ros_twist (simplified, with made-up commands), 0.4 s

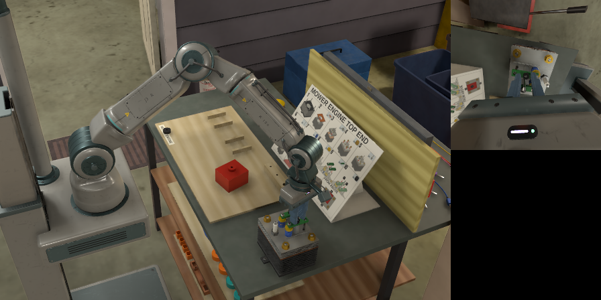R 542 -294 877, 0 0 -100, -96 -28 0, 20. Base. Camera -26 -1170 1926, 29 73 -62, 93 -38 0

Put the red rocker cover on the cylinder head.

twist: {linear: {x: 0.017, y: 0.040, z: 0.096}, angular: {x: 0.00, y: 0.00, z: 0.04}}
gripper: {position: 0.020}
cmd_vel: {linear: {x: 0.000, y: 0.000}, angular: {z: 0.000}}
